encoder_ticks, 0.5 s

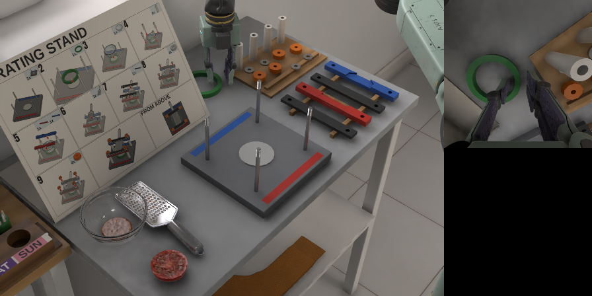R joints 22 106 -99 79 -72 85 75, 796 177 29, 0 0 -100, -35 -94 0, 30. Torso joints 583. Base. Camera -204 772 882, 63 -38 -68, -51 -86 0
2297,3257,922,2942,1228,3011,2903,30,583,0,0,2048

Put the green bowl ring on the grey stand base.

2293,3255,915,2944,1222,3009,2907,0,583,0,0,2048
